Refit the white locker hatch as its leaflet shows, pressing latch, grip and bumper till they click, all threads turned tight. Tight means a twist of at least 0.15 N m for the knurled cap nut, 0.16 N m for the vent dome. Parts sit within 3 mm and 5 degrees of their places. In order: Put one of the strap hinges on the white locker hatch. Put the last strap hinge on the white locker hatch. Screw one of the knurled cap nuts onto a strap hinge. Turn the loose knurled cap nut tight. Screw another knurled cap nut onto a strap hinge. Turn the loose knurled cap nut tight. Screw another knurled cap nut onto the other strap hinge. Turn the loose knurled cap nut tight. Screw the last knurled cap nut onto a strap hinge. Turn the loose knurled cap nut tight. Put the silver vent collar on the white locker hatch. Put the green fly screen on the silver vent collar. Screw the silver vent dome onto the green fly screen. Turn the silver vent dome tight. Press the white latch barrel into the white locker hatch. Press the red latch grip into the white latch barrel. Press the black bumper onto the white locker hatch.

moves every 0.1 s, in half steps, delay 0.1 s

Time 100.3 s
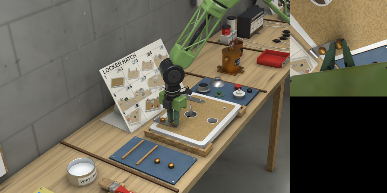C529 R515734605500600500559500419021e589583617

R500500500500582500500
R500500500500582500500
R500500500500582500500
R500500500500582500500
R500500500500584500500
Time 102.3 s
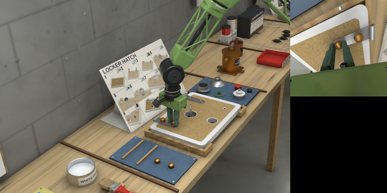C529 R515734605500600500438500578021e589583617

R500500500500574500510
R500500500500542500507
hold
hold
hold
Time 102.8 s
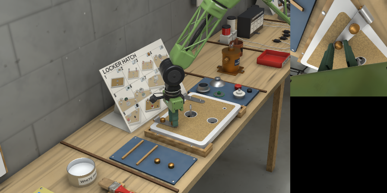C529 R515734605500600500468500595028e589583617

hold
R500500500500466500500
R500500500500430500500
R500500500500418500500
R500500500500418500500
R500500500500418500500
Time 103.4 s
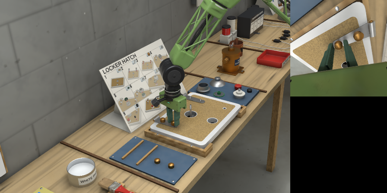C529 R515734605500600500423500563028e589583617

R500500500500416500500
R500500500500416500500
R500500500500418500500
R500500500500418500500
R500500500500418500500
